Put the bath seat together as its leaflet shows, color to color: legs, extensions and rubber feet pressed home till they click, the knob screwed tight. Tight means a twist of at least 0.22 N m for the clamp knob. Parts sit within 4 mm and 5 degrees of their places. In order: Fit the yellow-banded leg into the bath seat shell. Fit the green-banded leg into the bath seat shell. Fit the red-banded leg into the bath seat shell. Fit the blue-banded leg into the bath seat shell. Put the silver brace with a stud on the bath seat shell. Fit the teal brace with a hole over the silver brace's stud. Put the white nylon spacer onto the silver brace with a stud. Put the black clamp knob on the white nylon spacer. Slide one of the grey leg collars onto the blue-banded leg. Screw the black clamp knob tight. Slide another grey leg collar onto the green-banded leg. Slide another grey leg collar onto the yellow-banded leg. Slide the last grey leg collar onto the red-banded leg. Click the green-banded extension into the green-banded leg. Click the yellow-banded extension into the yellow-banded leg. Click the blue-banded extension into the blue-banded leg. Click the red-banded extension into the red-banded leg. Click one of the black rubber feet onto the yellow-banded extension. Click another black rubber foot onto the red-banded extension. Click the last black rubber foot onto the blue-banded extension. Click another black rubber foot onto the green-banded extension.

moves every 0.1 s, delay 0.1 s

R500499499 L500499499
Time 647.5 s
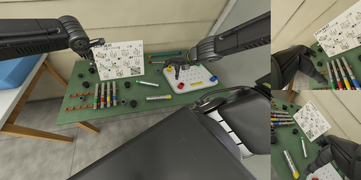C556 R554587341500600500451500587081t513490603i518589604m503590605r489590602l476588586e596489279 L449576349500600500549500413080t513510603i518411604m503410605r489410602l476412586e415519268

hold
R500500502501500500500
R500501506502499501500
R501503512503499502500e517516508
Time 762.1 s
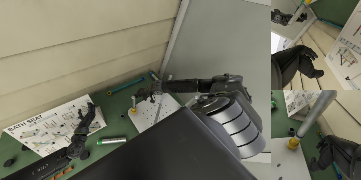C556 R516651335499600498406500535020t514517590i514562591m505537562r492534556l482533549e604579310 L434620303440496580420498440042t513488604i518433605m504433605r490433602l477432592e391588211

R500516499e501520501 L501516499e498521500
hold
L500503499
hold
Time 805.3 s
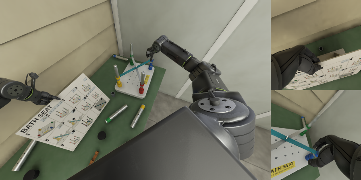C556 R535615410504600505466497594037t513514605i520564606m505564605r491534555l482533550e586575326 L394614315555581519583447484000t512472604i519463604m506460604r491465547l482465543e383555226

L502499506500480500500
L503500507500480500500t505474488i496509495m498512493r500499500
L502500505500483500500
hold
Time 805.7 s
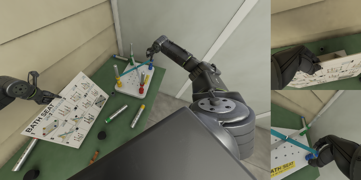C556 R535615410504600505466497594037t513514605i520564606m505564605r492534555l482533550e586575326 L395614317551581529585447500000t511472604i519464603m505461604r492464547l482465543e384556229

hold
L500500500501497501500
Lt507473488m499512492
hold
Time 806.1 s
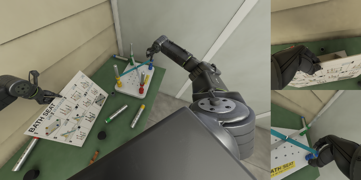C556 R535615410504600505466497594037t513514605i520564606m505564605r492534555l482533550e586575326 L395614317549581531585448502000t511472604i519464603m505461604r492464547l482465543e384556229

hold
L504500507500495500500
L508500515500492500500e506497521
L512500523500490500500e508491528
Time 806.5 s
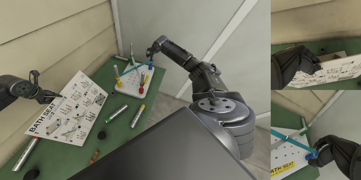C556 R535615411504600505466497594037t513514605i520564606m505564605r492534555l482533550e586575326 L395614319548581532585448505000t511473604i519464603m505461604r492464547l482465543e384556231

L514500527500490500500
L515500528500491500500
L515500528500492500500e513496533
L514500527501493500500e514494533
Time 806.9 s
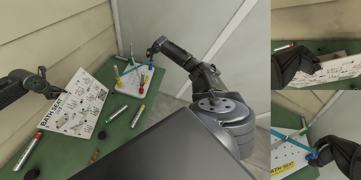C556 R535615410504600505466497594037t513514605i520564606m505564605r491534555l482533550e586576326 L399614328546581536584447513000t512473604i519464603m505461604r492464547l482465543e387554241

L512500525501494500500e513493528
L509500518501495500500
hold
Lt508473487i497508496
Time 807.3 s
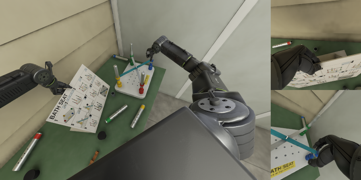C556 R535615410504600505466497594037t513514605i520564606m505564605r492534555l482533550e586575326 L402614334544581538583447517000t512472604i519464603m505461604r492464547l482465543e390552247

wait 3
Lt504486495i499505498m500507496
Lt500501500i501500500m500501500
Li500499500m500499500
Lt500501500i500498500m500498500
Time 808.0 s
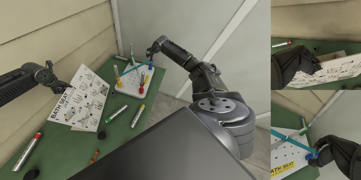C556 R535615410504600505466497594037t513514605i520564606m505564605r491534555l482533550e586575326 L403614335543581539583447517001t511475604i518463604m504460604r492464547l482465543e391552248

Lt501501500i500497501m500498500
Lt501502500i501494502m500497500
Lt501507500i501483501m500488501r500501503l500500502
Lt501512500i501473501m501482501l500501503
